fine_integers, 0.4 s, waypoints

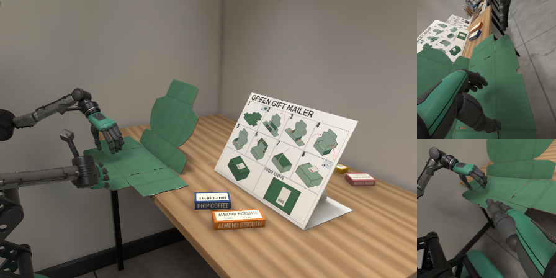R 287 -196 838, -46 69 -56, 86 50 -9, 30, tips 55 104 74, 27 144 97, 5 153 102, -17 144 98, -40 123 85. L 455 68 821, 12 -8 -99, -33 94 -12, 79, tips 15 -1 125, 21 -94 126, 4 -95 125, -13 -95 122, -28 -96 107. Base. Camera 158 -1134 1265, 50 80 -32, 85 -53 1
28677,-19632,83838,-11442,-18838,-4993,2951,5538,10401,7399,2699,14375,9678,452,15329,10200,-1733,14433,9761,-4021,12284,8512,45472,6787,82100,-5222,29898,-1528,7859,1511,-62,12452,2102,-9389,12552,399,-9452,12512,-1250,-9501,12180,-2790,-9623,10651,0,0,0

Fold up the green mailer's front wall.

24387,-14843,77662,-10926,-24076,-5243,2964,5515,10384,7438,2705,14380,9672,452,15326,10205,-1753,14371,9806,-4028,12281,8515,53563,4487,83257,-2383,30169,-203,8022,1504,26,12433,2104,-9418,12539,396,-9433,12551,-1255,-9478,12183,-2788,-9617,10657,-11,1,-2
